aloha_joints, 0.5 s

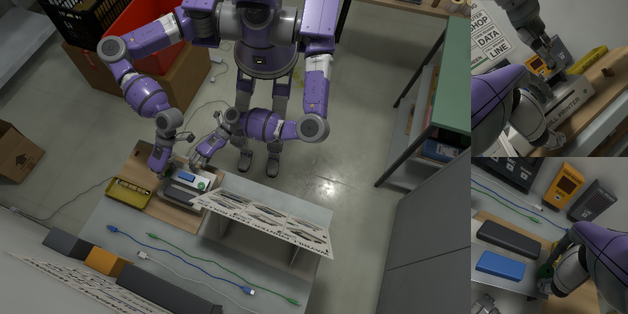R joints 113 57 -103 115 44 -74 91, 526 -241 110, -1 0 -100, 93 -38 -1, 15, tips 16 26 124, 16 67 125, 7 45 62, -10 43 56. L joints 89 12 -109 108 -16 -71 97, 447 -152 52, 45 -26 -85, -73 43 -52, 60, tips 15 -10 124, 24 -85 125, 7 -84 125, -10 -40 66. Torso joints 431. Base. Camera 887 151 1086, -43 -15 -89, -22 97 -6
[1.545, 0.214, -1.904, 1.889, -0.273, -1.235, 1.685, 0.62, 0.015, -0.010, 0.124, 0.024, -0.085, 0.125, 0.007, -0.084, 0.125, -0.010, -0.040, 0.066, 1.968, 0.998, -1.803, 2.005, 0.766, -1.289, 1.591, 0.15, 0.016, 0.026, 0.124, 0.016, 0.067, 0.125, 0.007, 0.045, 0.062, -0.010, 0.043, 0.056, 0.431, 0.000, 0.000, 0.000]

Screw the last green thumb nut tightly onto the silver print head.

[1.546, 0.214, -1.903, 1.890, -0.271, -1.235, 1.684, 0.62, 0.015, -0.010, 0.124, 0.024, -0.085, 0.125, 0.006, -0.085, 0.125, -0.010, -0.040, 0.066, 2.099, 1.141, -1.953, 1.871, 1.270, -0.658, 0.394, 0.19, 0.015, 0.023, 0.124, 0.016, 0.069, 0.125, 0.007, 0.045, 0.062, -0.010, 0.043, 0.056, 0.431, 0.000, 0.000, 0.000]
